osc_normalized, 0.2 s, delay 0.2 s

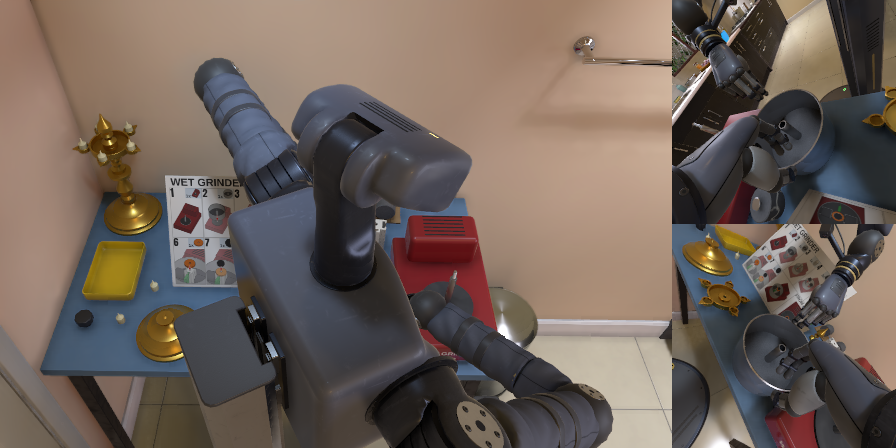R 252 178 148, -1 0 -100, -10 100 0, 24, tips 15 27 124, 24 66 126, 6 66 125, -10 40 66, -21 39 60. L 227 378 136, 0 0 -100, -12 99 0, 24, tips 15 -27 124, 24 -66 126, 6 -66 125, -10 -40 66, -22 -39 60. Base. Camera -169 -376 1254, 32 58 -75, 89 -45 3

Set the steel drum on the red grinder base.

[0.000, 0.000, 0.000, 0.000, 0.000, 0.000, 0.49, 0.000, 0.000, 0.000, 0.000, 0.000, 0.000, 0.000, 0.000, 0.000, 0.000, 0.000, 0.000, 0.000, 0.000, 0.000, -0.001, 0.001, -0.006, 0.000, 0.000, 0.000, 0.50, 0.000, 0.000, 0.000, 0.000, 0.000, 0.000, 0.000, 0.000, 0.000, 0.000, 0.000, 0.000, 0.000, 0.000, 0.000, 0.000, 0.000, 0.000]
